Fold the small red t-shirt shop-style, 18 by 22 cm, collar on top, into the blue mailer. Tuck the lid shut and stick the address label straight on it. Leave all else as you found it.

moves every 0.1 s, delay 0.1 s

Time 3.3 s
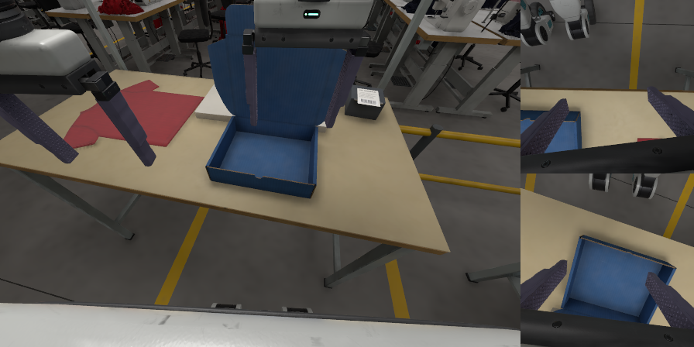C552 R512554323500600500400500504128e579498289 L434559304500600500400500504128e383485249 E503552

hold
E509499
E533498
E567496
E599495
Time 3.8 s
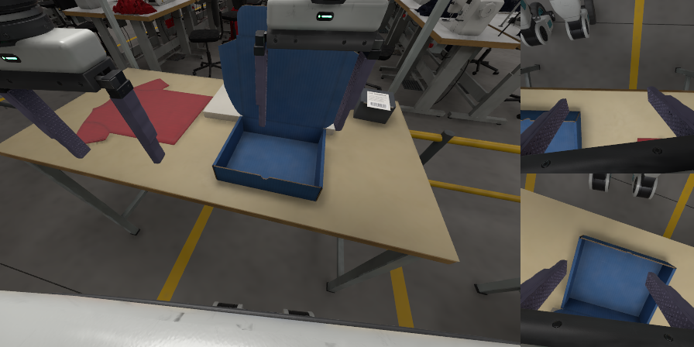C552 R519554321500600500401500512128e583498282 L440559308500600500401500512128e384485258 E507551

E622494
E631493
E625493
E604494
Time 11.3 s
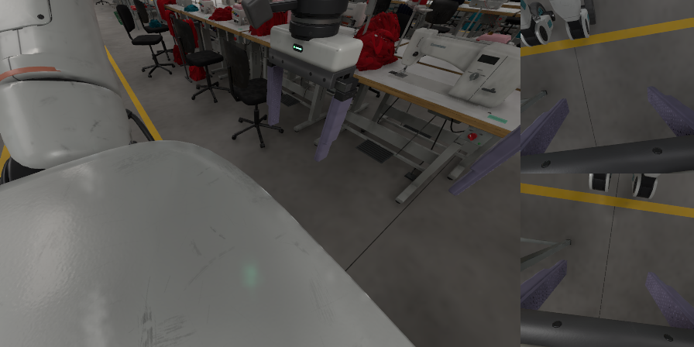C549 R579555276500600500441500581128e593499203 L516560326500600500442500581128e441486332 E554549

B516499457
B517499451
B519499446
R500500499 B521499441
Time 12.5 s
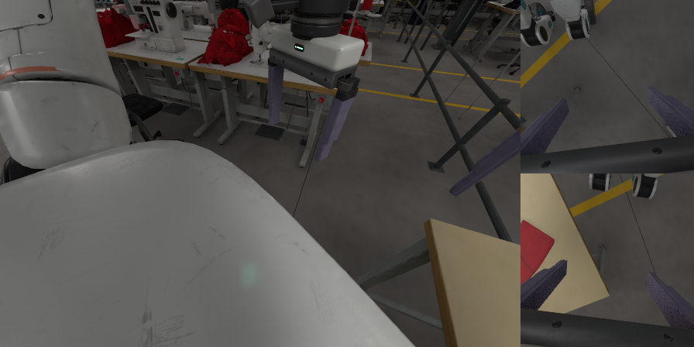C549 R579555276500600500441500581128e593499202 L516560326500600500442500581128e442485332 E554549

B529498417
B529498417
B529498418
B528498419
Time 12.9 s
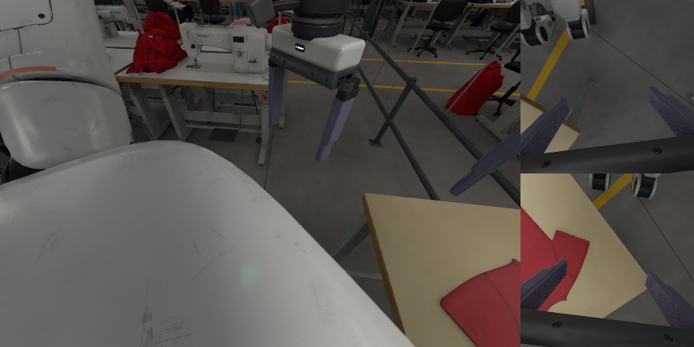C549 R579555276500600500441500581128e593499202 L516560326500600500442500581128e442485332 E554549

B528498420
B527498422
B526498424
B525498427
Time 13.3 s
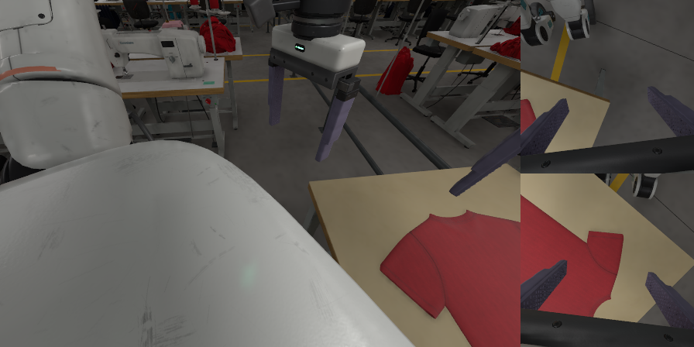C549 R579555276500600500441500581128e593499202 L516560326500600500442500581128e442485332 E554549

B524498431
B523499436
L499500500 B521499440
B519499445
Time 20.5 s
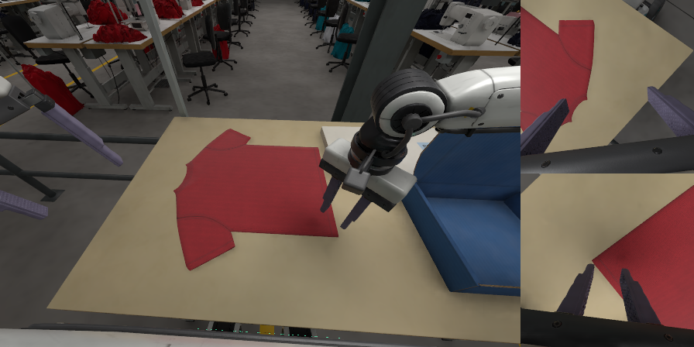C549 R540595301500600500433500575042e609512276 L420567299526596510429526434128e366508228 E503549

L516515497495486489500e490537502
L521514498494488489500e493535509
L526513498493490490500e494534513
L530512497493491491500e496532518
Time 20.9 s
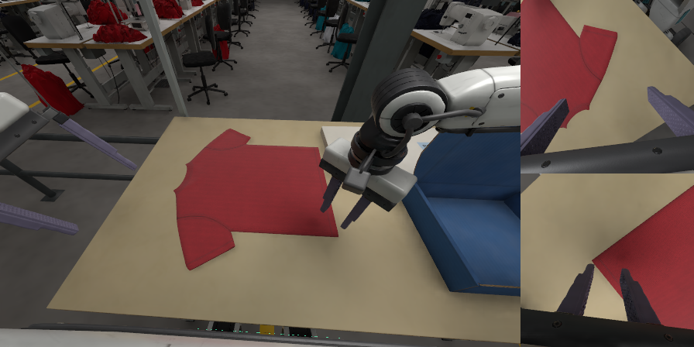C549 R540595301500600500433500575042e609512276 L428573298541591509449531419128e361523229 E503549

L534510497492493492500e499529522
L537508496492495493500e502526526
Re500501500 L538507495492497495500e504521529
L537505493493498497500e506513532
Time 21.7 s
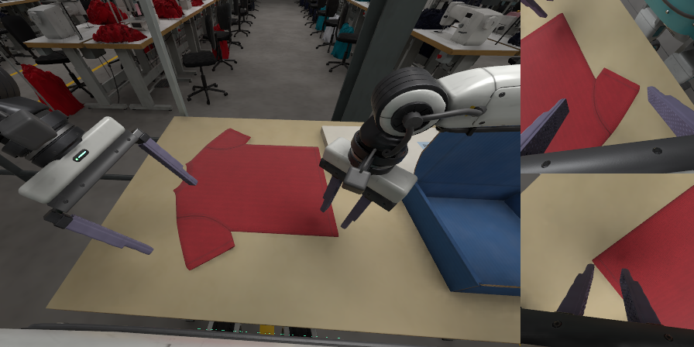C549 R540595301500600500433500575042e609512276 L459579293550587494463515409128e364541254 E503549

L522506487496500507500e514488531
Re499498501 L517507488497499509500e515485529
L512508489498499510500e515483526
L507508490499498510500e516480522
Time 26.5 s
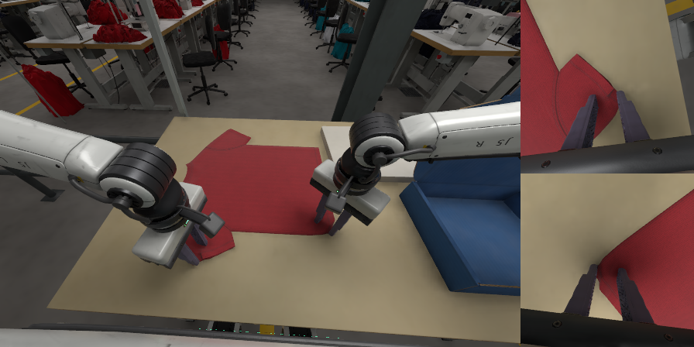C549 R539610302500600500433500575032e607519281 L463610286500600500475500403032e391519288 E503549

R498502503500500500490 L500502505500500500490
R497502503500500500490 L500502505500500500490
R497502504500500500492 L501502505500499500490
R497502504500500500494 L501502506500499500490
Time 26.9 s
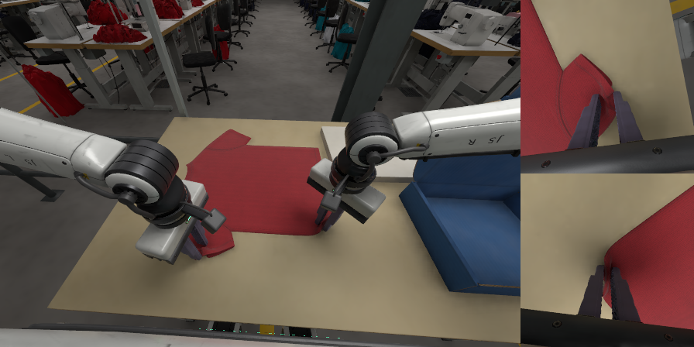C549 R537610303500600500433500575007e605519282 L463610287500600500475500403022e392520289 E503549

R498502503 L501502504500500500490
L500502502
L500502501500500500494
L500502501500500500494
L499502500500500500494
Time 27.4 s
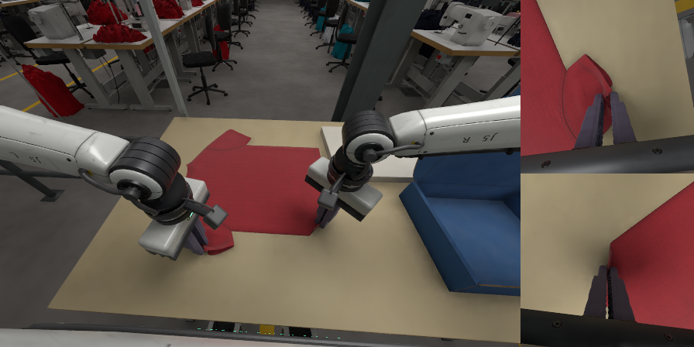C549 R537610304500600500433500575004e604519283 L464610289500600500476500403012e392520289 E503549

hold
hold
hold
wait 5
R500499500 L500494501
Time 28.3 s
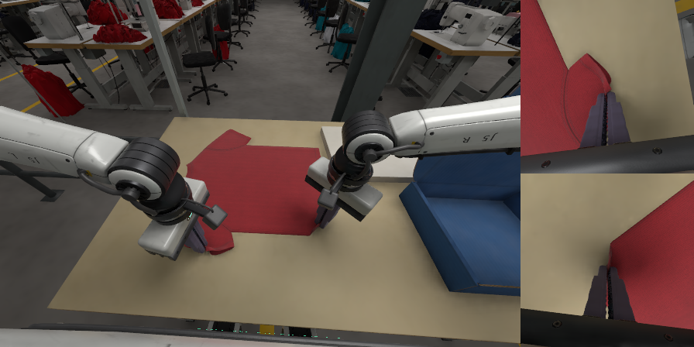C549 R537610304500600500433500575004e604519283 L463610289500600500476500403003e392520289 E503549

R500496501499500500500 L500486502
R500494501 L500483504
R499493502499500501500 L500482505499500500500
R500493503498500501500 L500482508498500500500
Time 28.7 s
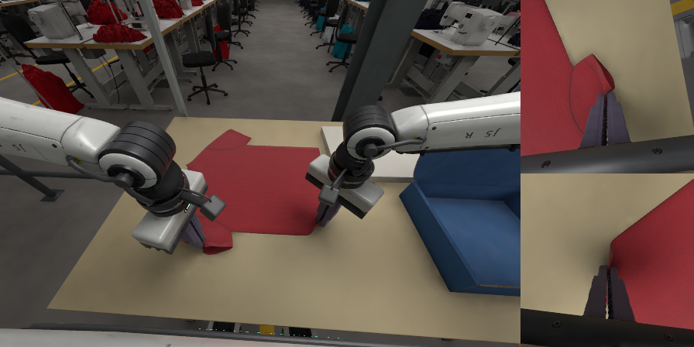C549 R537608304500600499433501575004e604518282 L464604290500600500476500403003e391518287 E503549

R500493504497500500500 L501482511498500500500
R500493504497500500500 L501482513498500500500
R501494505496500500500 L501482515498500500500
R501494506495500500500 L501483519497500501500
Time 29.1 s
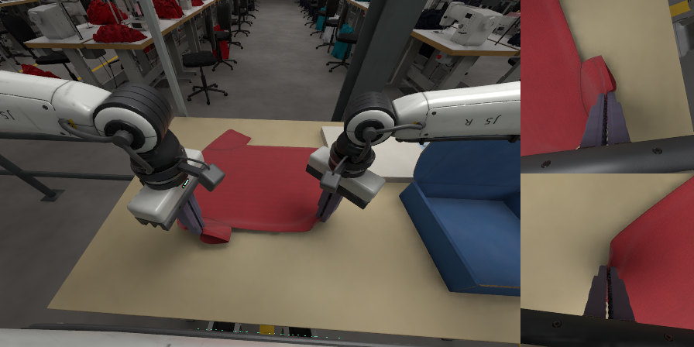C549 R537605306500600495433504575004e604518282 L464596295500600497476497403003e391515286 E503549

R500494507495500500500 L501485522496500501500
R500495508494500500500 L501487524496500500500e508495504
R501496508494500500500 L501489526496500500500
R501496509493500501500 L502491528496500501500
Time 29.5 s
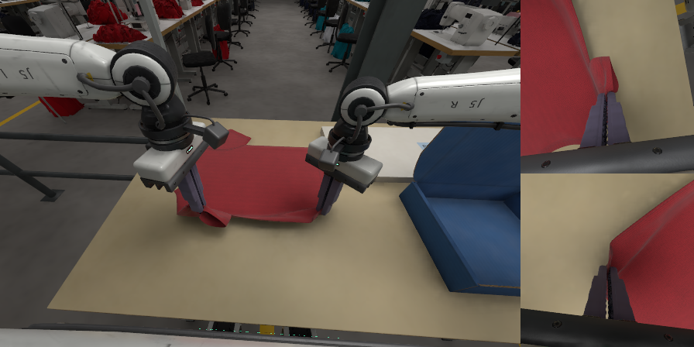C549 R537603309500599486433510574004e602518284 L464590305500600491476491403003e393513287 E503549

R501496510493500501500 L502493529496500501500
R501497510493500500500 L502495530496500500500
R501499509493500500500 L502498530496500500500
R500500510493500500500 L501502530496500500500
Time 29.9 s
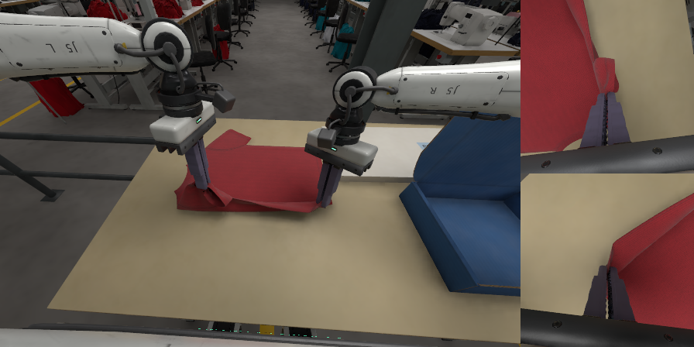C549 R537601314499597475433518573004e599520287 L465587318499599484476484404003e399514292 E503549

R501500510493500500500 L502504530496500500500
R501501509493500500500 L502507529496500501500
R501502509494500501500 L502509527496500501500
R501503508494500501500 L501511525497500500500
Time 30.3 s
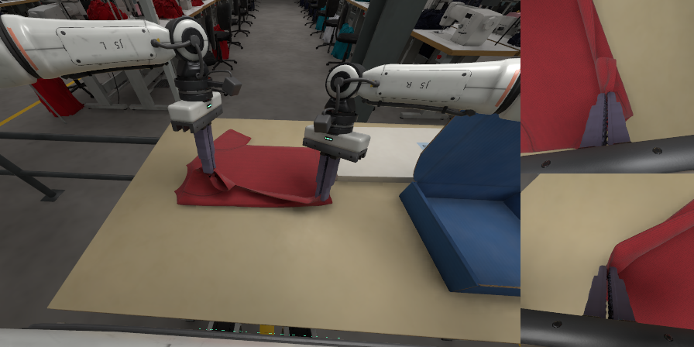C549 R538601318498594465433525570004e593523291 L466589331499597476476477406003e408517298 E503549

R500504507495500500500 L501513523498500500500
R500505506496500500500 L501515520498500500500
R500505505496500500500 L501516517498500501500
R500505504497500500500 L500516514499500501500
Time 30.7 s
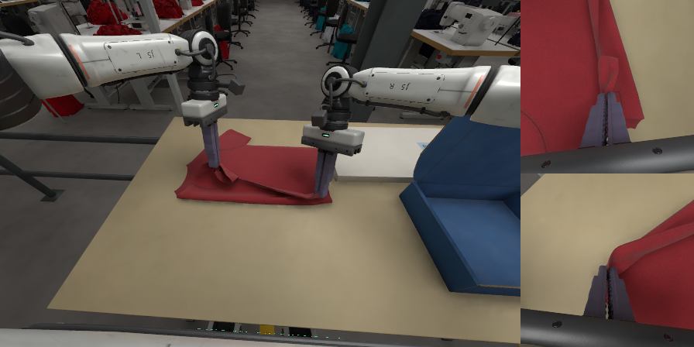C549 R538603321497591458433530568004e588527293 L466595340499596471476472407003e417523302 E503549

R500505504497499500500 L500517511499500500500
R501505503498500500500 L500517509499500500500
R501506502 L501517507
R501506502499500500500 L500517504500500500500
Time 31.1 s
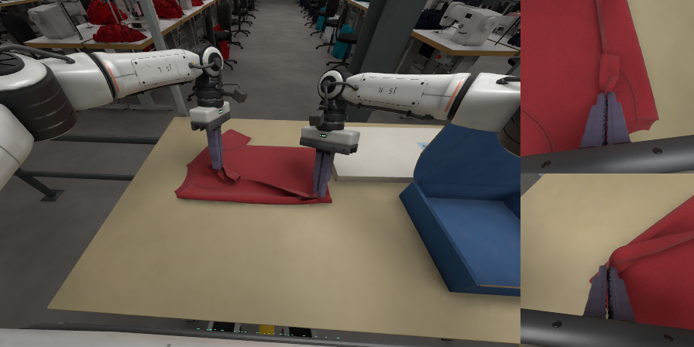C549 R538605322497589454433533567004e585529295 L467602345498595469476470408003e424528304 E503549

R500505501 L500515502
L500509502
R500501500
L500500500
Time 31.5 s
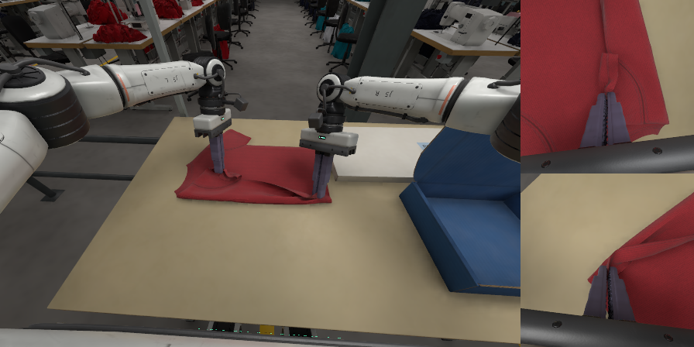C549 R538607323497588453433533566004e584531296 L467607346498595469476470408003e426532305 E503549

hold
hold
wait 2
R500500499 L500500497
L500500494e495495499
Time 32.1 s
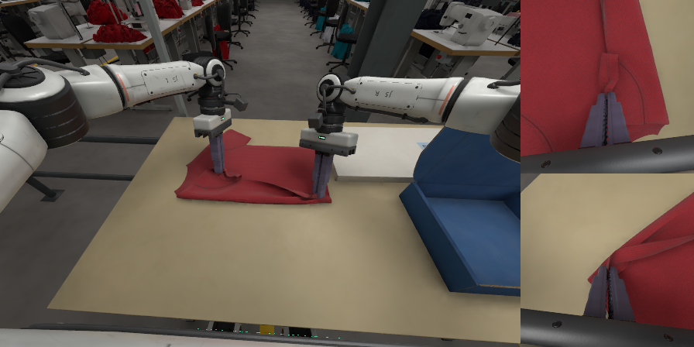C549 R538607323497588453433533566004e584531296 L467607346498595469476470408003e426532305 E503549

R500500498 L500500493
R500500498500500500514 L500500494500500500515
R498500501 L500500499
R495499504500500500528 L501498505500500500529
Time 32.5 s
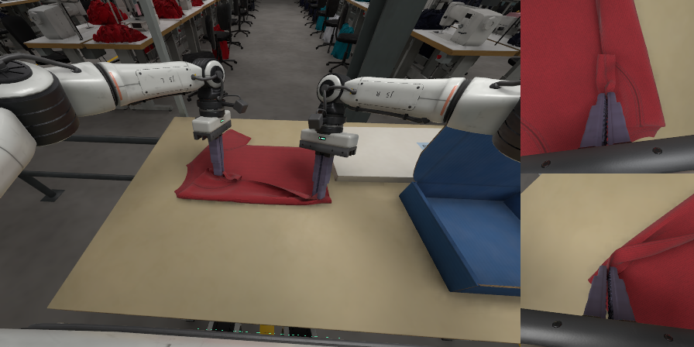C549 R538607322497588453433533566004e585531296 L467607343498595469476470408003e423530304 E503549

R494498505 L502498507
R495498505 L502498506
R497498504 L501498505
R499497504 L501497504
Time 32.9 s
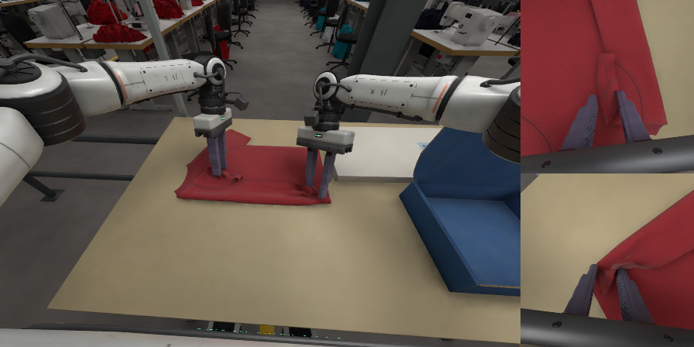C549 R536606324497588453433533566032e582531297 L467606345498595469476470408032e426531305 E503549

R500494505503500500500e500490499 L501494505502500500500
R500490508507500500505e504486498 L500490507505500500505
R501486509509500499500 L500486509507500500500
R501484510510500499508 L501483510509500499508
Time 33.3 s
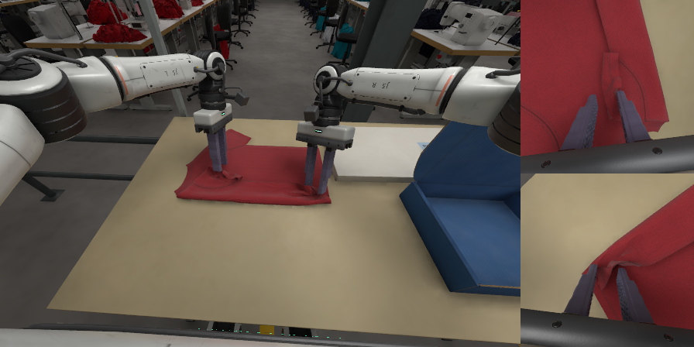C549 R536603326498590458433530568032e582527296 L467604348498596473476473407032e426529305 E503549

R501483510511500499500 L500482509509500499500
R500482508511500500500 L500482508509500499510
R501484507509500500500 L500484507507500500500
R500487505507500500500 L501487505506500500500
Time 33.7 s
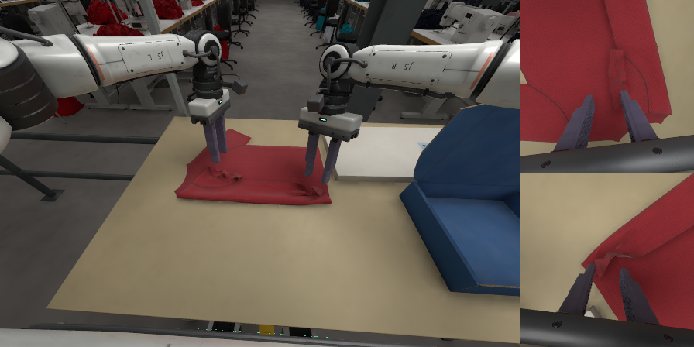C549 R536596330499596473433519572040e586520293 L467596352499599486476486404042e421523303 E503549

R500493503 L500492503
R500498501501500500503
hold
hold
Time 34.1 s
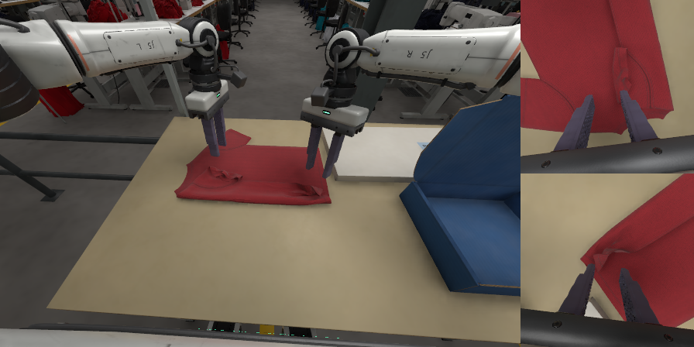C549 R536592332499598479433514573040e588518292 L467592353499600491476491403042e419520302 E503549

hold
hold
hold
R501500506501507500500 L500501507502506501500
R501500513502514500497 L500501515505512502500
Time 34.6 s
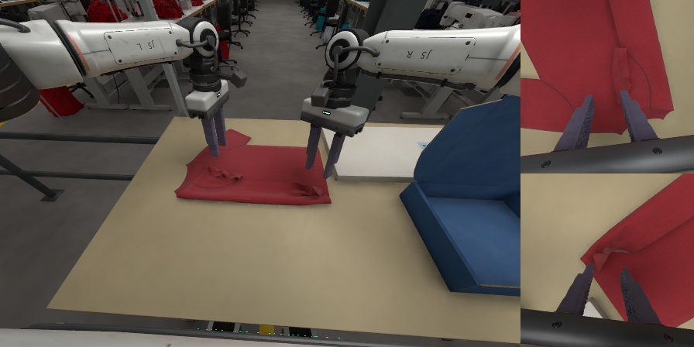C549 R536592332499598479433515573043e588518292 L468592353499600491476491403042e419520302 E503549

R502501516502516500500 L501501518505514503500
R502501516502516500500 L500500518505514503500
R502500515502516500500 L500501517505514503500
R502500515502516500500 L500501517506514502497
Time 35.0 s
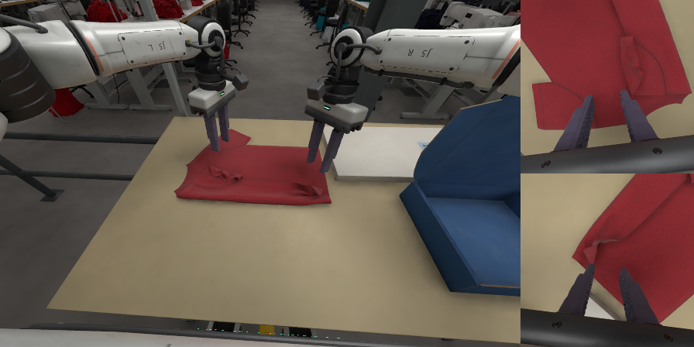C549 R537593338494598482451513587040e588518292 L468592360495600499457497410042e424520303 E503549

R502501516502517500500 L500501517506514502497
R502501516502517500497e498498500 L500501517505514503500
R503502515502516500500 L501502518505514503500
R503502516502516500500 L501502518506514503500
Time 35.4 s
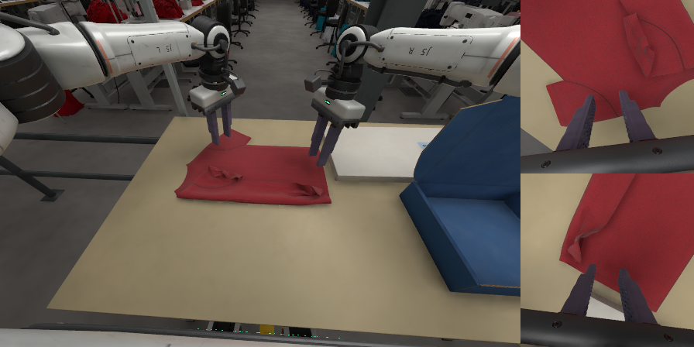C549 R538593345490599487475511596037e587518292 L468593368492599508439501421039e426521304 E503549

R502502516502516501500 L501502517506514502500
R502502516502516501500 L500502517505514502500
R503502515502516500500 L500502518505514503500
R503503515502516500497 L501502518505514503500
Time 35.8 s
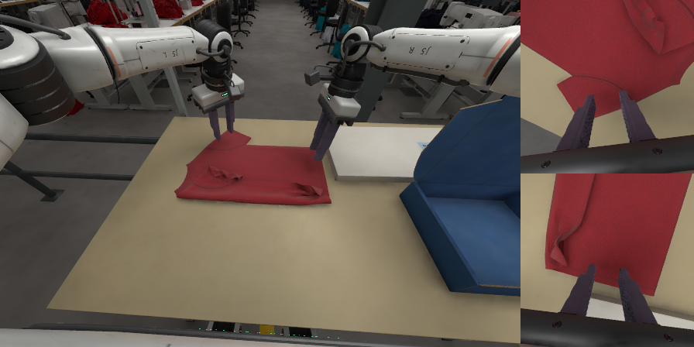C549 R539594352487599492500508600037e586519293 L468594376491598518423504436039e428522304 E503549

R503504515502516500500 L502503517506514503500
R503504515502516500500 L502504517506514502500
R502504515502516500500 L501504517505514502500
R502505515502516500500 L501504516505514502500
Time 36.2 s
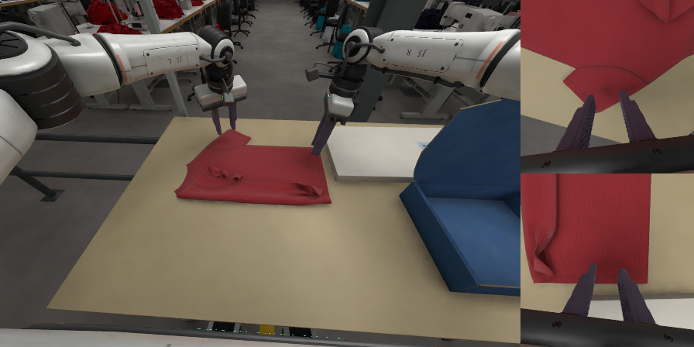C549 R540595358485599498524505597034e585520294 L469595383492596528411505455039e429524305 E503549

R503506515503516500500 L502505516505514503500
R503506515503516500500 L501505516506513503500
R503507514502516500497 L502506516506514502500
R503508513502516500500 L501507515505514502497
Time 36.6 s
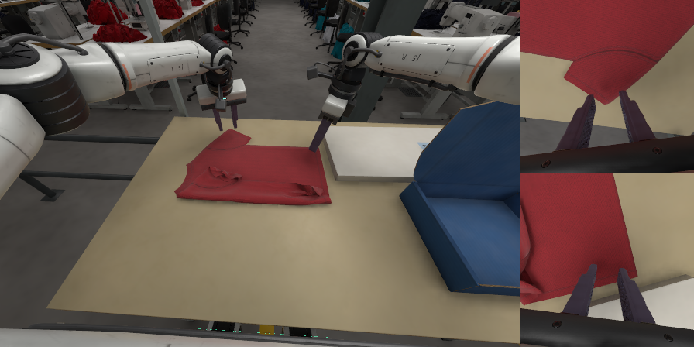C549 R541598365486599505547502588034e583522295 L469597390495593537403504475039e429526305 E503549

R502509513502516500500 L501508514505514503500
R502510512502516500496 L502510513505513503500
R502511511502514500500 L502511512505511502500
R502512509501510500500 L502512511504509501500
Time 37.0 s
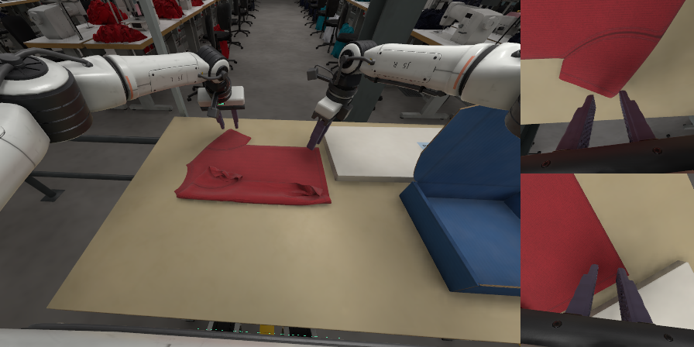C549 R542602371488599511568501574030e581524296 L470601397500590544400501497039e429530305 E503549

R501513506501505500500 L501513508502505501500
R501513504e495503503 L501513506
R501509502500500500500e496502501 L500509503
R500504501 L500505501
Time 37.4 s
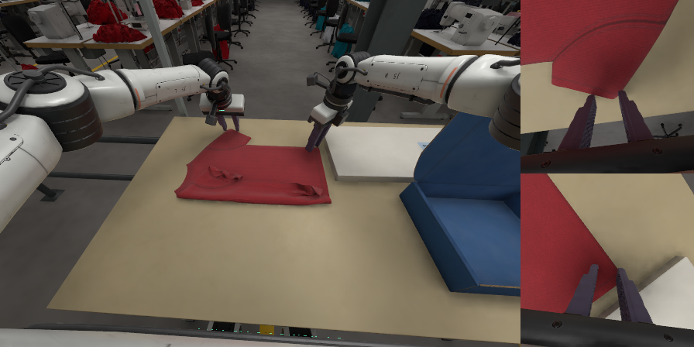C549 R543607374489598513574500567030e579526297 L470607400502588547400499505036e430534306 E503549

R500503500 L500503500
R500503500 L500503500
R500504500 L500503500
R500503500500500500497 L500503500
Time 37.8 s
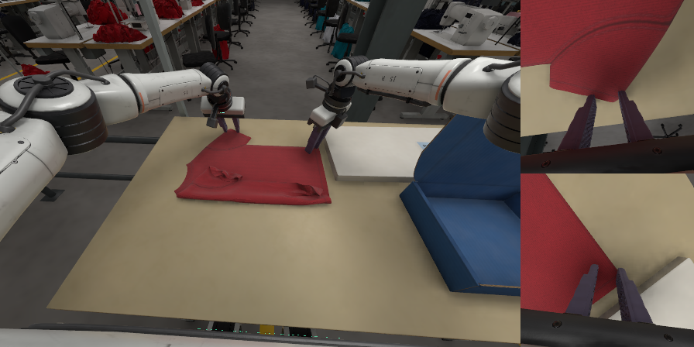C549 R543609374489599513574500567030e578527297 L470608401502588547400500505036e431535306 E503549

hold
L500502500
R500502500500500500508
hold
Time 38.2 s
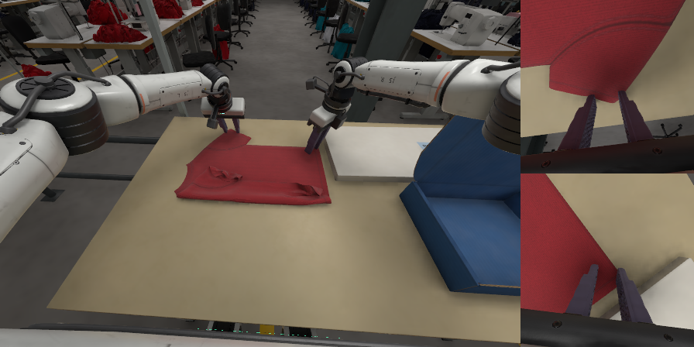C549 R543609374489599513574500567027e578527297 L470608401502588547400500505036e431536306 E503549

hold
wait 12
R499502499500500500495 L500502500500500500490
R498502499500500500490 L500502500500500500490
R498502498 L500502500499500500490
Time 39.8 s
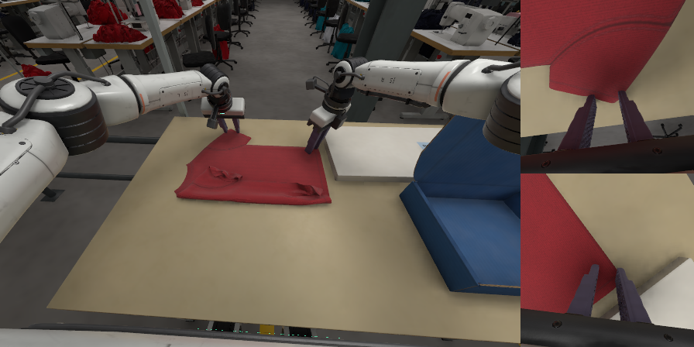C549 R543609374489598513574500567028e579527297 L470608401502588547400500505036e430535306 E503549

R498502498500500500490
R498502498500500500490
R498502497499500500491 L499502500500500500490
R497502497499500500491 L499502500500500500490
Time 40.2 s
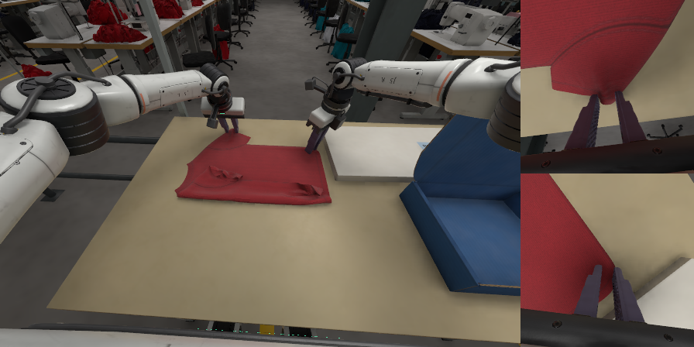C549 R542609373489598514574499567018e579527297 L470608401502588547400500505026e431536306 E503549

R496502496500500500491 L499502500500500500492
R497502497500500500495 L499502500500500500492
L499502500500500501495
hold
